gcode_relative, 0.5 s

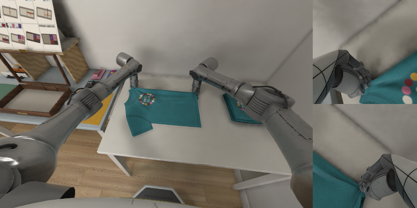R 783 -193 32, -34 0 -94, 94 1 -34, 0, tips 19 53 131, 26 61 136, 4 57 135, -11 53 131. L 786 235 33, -34 -1 -94, -94 -1 34, 0, tips 19 -52 131, 28 -62 136, 8 -60 136, -11 -53 131. Base. Head 6 50. Camera 134 8 660, 63 7 -77, 10 -99 0

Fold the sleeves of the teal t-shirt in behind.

T1 G91 G1 X11.7 Y0.0 Z-3.8 A0.1 B0.5 C0.0 S0.0
T2 G91 G1 X12.2 Y0.2 Z-3.4 A0.4 B0.4 C-0.1 S0.0
